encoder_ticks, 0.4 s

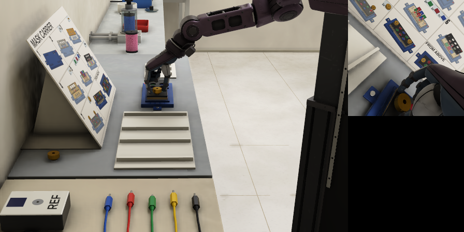R joints -52 18 52 101 47 -40 2, 98 -527 48, 0 0 -100, 71 -71 0, 16, tips 3 20 105, 23 58 106, 5 37 61, -8 35 55, -18 33 50. Torso joints 833. Base. Camera 1046 426 522, -67 -63 -38, -69 73 1
1458,2249,2635,3200,2587,1590,2072,16,3,20,105,23,58,106,5,37,61,-8,35,55,-18,33,50,833,0,0,2048

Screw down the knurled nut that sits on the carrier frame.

1459,2249,2635,3200,2586,1590,2072,0,7,35,104,22,43,103,5,37,61,-8,35,54,-18,33,49,833,0,0,2048
